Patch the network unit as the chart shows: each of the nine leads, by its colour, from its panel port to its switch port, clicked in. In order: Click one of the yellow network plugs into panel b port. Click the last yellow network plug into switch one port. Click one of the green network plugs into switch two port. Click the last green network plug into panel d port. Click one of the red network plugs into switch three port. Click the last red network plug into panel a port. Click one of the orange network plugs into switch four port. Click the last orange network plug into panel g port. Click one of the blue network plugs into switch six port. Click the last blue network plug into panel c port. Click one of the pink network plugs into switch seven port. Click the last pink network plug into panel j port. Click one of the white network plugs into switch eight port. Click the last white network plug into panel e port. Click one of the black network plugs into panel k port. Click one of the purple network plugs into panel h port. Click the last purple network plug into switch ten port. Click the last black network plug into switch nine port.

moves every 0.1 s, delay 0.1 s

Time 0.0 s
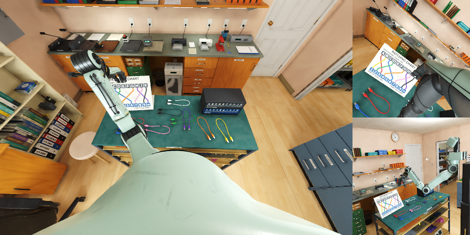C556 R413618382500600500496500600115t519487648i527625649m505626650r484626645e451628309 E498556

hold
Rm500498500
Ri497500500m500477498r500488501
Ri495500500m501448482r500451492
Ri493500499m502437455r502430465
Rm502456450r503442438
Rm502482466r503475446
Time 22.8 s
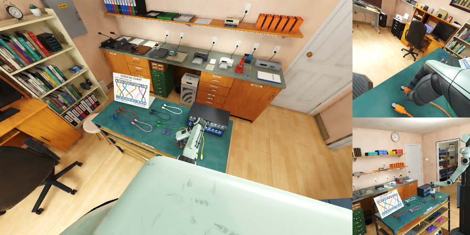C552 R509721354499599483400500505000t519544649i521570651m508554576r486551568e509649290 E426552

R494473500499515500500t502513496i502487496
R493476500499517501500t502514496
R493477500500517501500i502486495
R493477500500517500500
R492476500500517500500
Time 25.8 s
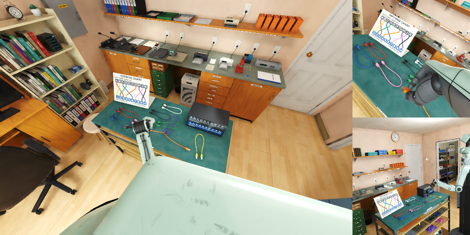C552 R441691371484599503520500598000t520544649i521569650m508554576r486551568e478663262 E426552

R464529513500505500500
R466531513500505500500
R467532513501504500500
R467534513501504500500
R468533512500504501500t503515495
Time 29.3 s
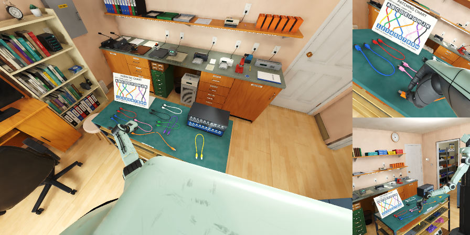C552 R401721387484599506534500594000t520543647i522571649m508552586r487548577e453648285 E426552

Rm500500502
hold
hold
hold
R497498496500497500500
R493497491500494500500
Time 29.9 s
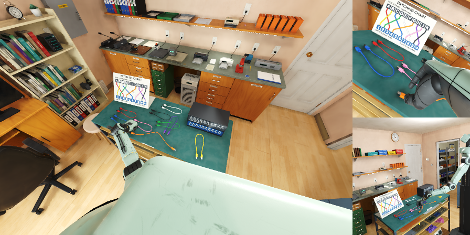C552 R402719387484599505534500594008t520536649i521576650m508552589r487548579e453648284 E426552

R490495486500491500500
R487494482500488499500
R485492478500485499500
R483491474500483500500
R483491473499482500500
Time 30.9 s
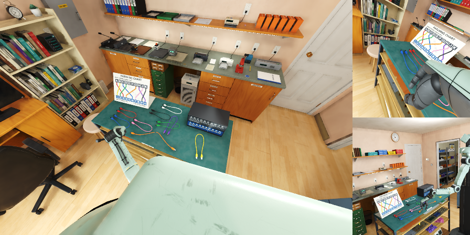C552 R386710362485599497480500598008t520536649i521576650m508552589r487548579e460657269 E426552

R483489471499482501500
R483489471499482501500
R484490471499481500500
R484490472500481500500
R484489472500482501500
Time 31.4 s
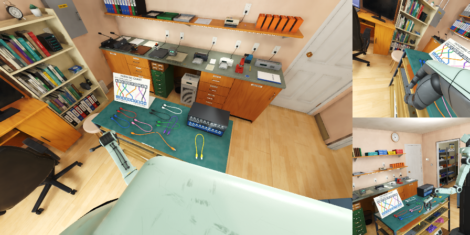C552 R377705346488599492447500585008t520536649i521576650m508552589r487548579e461660264 E426552

R484490471499482501500
R485490471499482500500
R485490472500482500500
R485490471499481501500
R485489471499481501500
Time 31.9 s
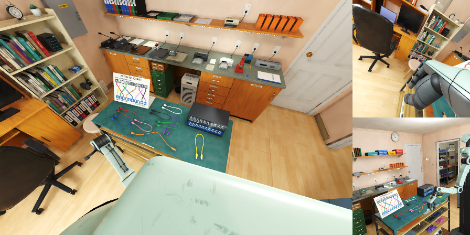C552 R368699330491599490421499561008t520536649i521576650m508552589r487548579e460660262 E426552

R486489472500482501500
R486490471500482501500
R486490471500482501500
R485489472500482501500
R486489472499482501500
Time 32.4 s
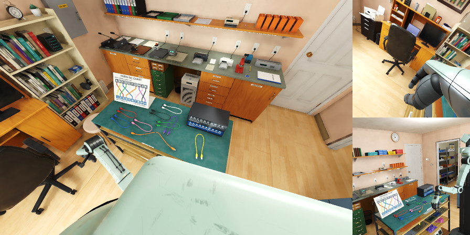C552 R360693314493599488405497530008t520536649i521576650m508552589r487548579e457659262 E426552

R487490472499482501500
R487490471500482501500
R487489472500482501500
R487490471500482501500
R487490471500482501500
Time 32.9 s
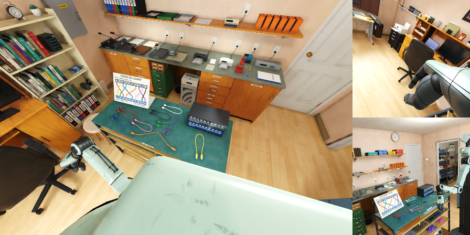C552 R353687297496599487400495495008t520536649i521576650m508552589r487548579e451657262 E426552

R487489471500481501500
R488489472500482501500
R488489472500482502500
R488489471500482502500
R489490471500482501500
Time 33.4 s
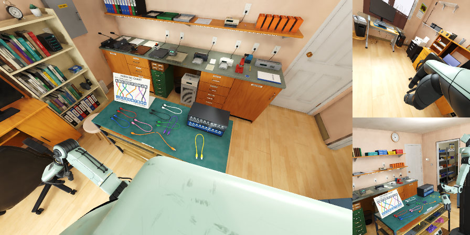C552 R346681281498599487408493460008t520536649i521576650m508552589r487548579e443653263 E426552

R489490471500482501500
R489489471500482502500
R489489472500482502500
R490489472500482502500
R490489473500483502500
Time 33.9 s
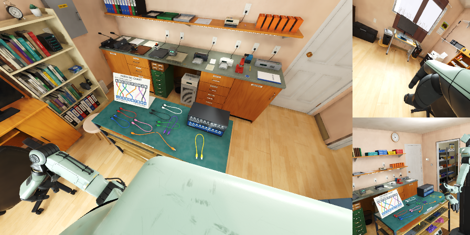C552 R340676265499599488428491431008t520536649i521576650m508552589r487548579e433647262 E426552

R491491476500485501500
R493493479500488501500
R495494485500491501500
R497495490500493501500
R498497495
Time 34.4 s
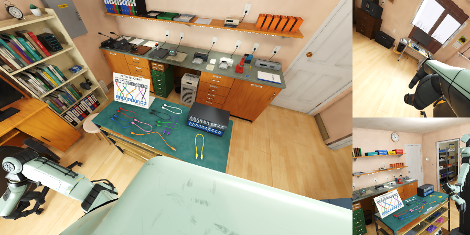C552 R336671253500599489449490415008t520536649i521576650m508552589r487548579e424642259 E426552

hold
R500500500
hold
hold
R500504500e500504500
R500511500e500510500
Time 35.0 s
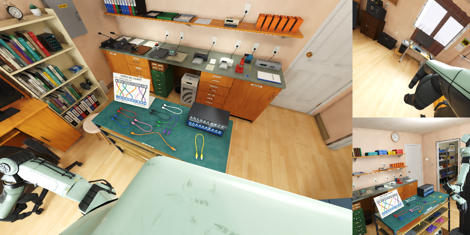C552 R335670252500599489451490413008t520536649i521576650m508552589r487548579e423641259 E426552

R500517500e500516500
R500522500e500520500
R500525500e501521500
R500522500e500520500
R500519500e500519500
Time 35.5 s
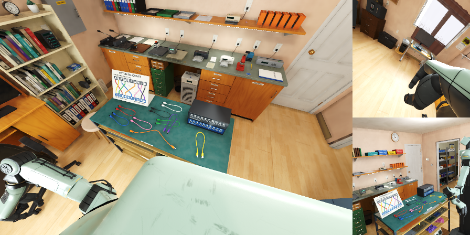C552 R335672252500599489451490413008t520536649i521576650m508552589r487548579e424640259 E426552

R500518500e500519500
R500518500e500519500
R500518500e500519500
R500519500e500519500
R500519500e500519500
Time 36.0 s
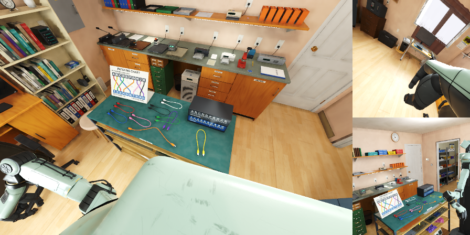C552 R335672252500599489451490413008t520536649i521576650m508552589r487548579e423640259 E426552

R501518500e500519500
R501516500e499518500
R500511500e498516501
hold
hold
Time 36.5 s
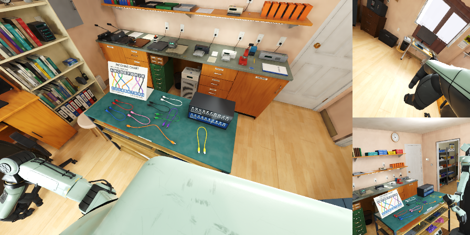C552 R335670252500599489451490413008t520536649i521576650m508552589r487548579e423640259 E426552

hold
hold
hold
B500500498
B500500488
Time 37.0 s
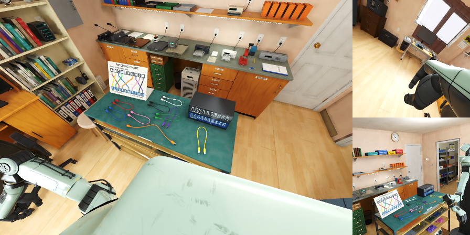C552 R335670252500599489451490413008t520536649i521576650m508552589r487548579e423641259 E426552

B500500474
B500500464
R501500502 B500500464
B500500473
B499500487
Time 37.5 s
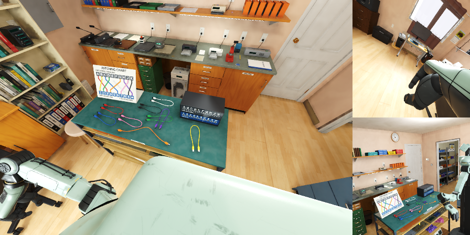C552 R335670252500599489451490413008t520536649i521576650m508552589r487548579e423641258 E426552

R499500497 B495500497
B488500501
R501499499500500500500 B479500501
B471500501
B463500500
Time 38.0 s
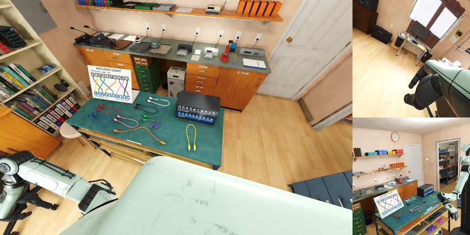C552 R336671251500599488451490413008t520536649i521576650m508552589r487548579e422641259 E426552

B456500500
B451500500
B446500500
B442500500
B440500500
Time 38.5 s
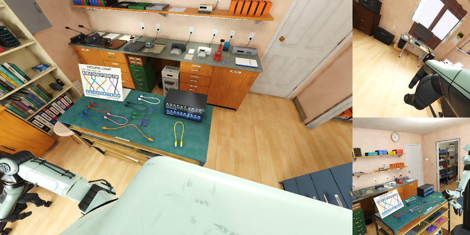C552 R335671251500599488451490413008t520536649i521576650m508552589r487548579e420641260 E426552

B440500499
B440500499
B441500500
B444500500
B449500500
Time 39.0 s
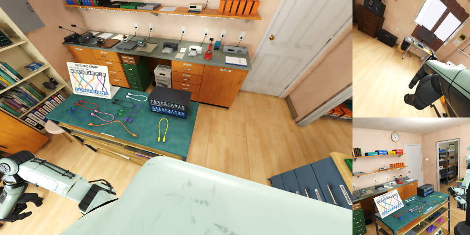C552 R335670251500599488451490413008t520536649i521576650m508552589r487548579e420641260 E426552

B455500500
B461500500
B468500500
B475500500
B484500500
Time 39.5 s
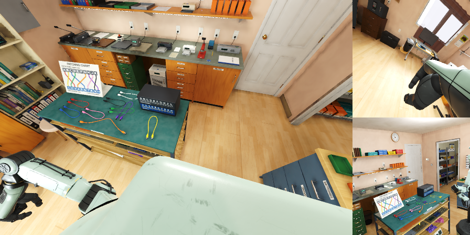C552 R335670252500599488451490413008t520536649i521576650m508552589r487548579e421641260 E426552

B493500499
B499500497
R498502501 B500500492
B500500485
B500500478
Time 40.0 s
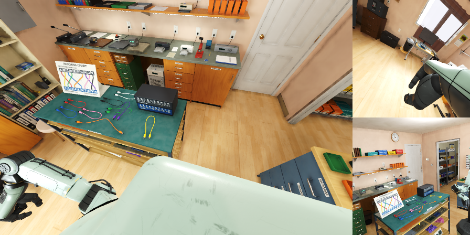C552 R336671252500599488451490413008t520536649i521576650m508552589r487548579e424641259 E426552

B500500471
R500500501 B500500465
B501500460
R500500501 B501500455
B500500449
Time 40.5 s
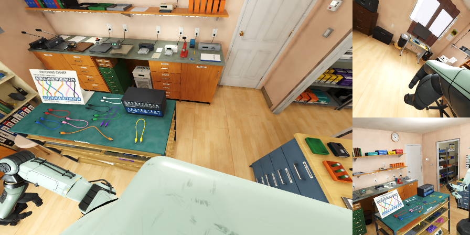C552 R335671252500599488451490413008t520536649i521576650m508552589r487548579e423641258 E426552

R501499501 B500500445
B500500442
B500500439
B500500436
B500500434
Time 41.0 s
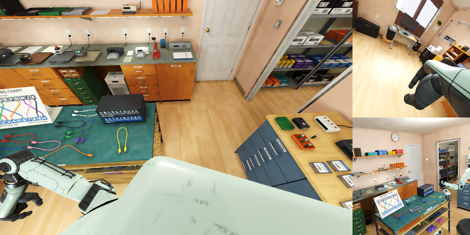C552 R335670252500599488451490413008t520536649i521576650m508552589r487548579e423641257 E426552

R500500501 B500500433
B500500433
B500500433
B500500434
B500500435
